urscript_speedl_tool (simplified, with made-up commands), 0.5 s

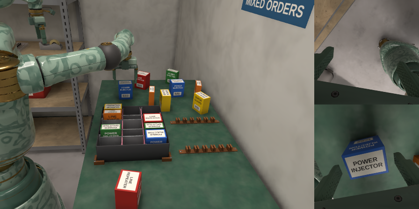R -137 464 1041, 0 100 0, 99 0 17, 92. L -618 326 1246, 0 100 0, 60 0 -80, 110. Base. Camera 558, 2 49 87, 100 -5 0

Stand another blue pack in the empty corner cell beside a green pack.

right: speedl(in_tool([0.001, 0.000, 0.016, 0.00, 0.02, 0.00]), a=5)
right: rq_move(42)
left: speedl(in_tool([0.000, 0.000, 0.000, 0.00, 0.00, 0.00]), a=5)
left: rq_move(0)
set_base([0.000, 0.000, 0.000])
